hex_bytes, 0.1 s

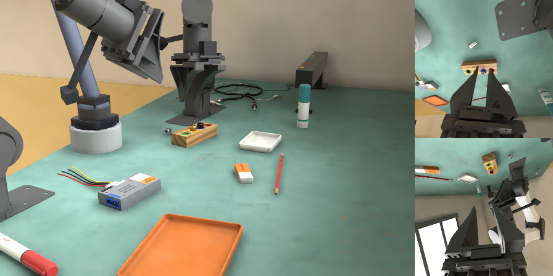R -97 154 794, 61 51 60, -68 -4 73, 36. L -42 232 971, 1 99 -16, 84 8 53, 22. Camera 313, 0 32 95, 100 0 0

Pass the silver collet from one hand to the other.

8008008008017FB80885B8277C78137CA80C8DCB36
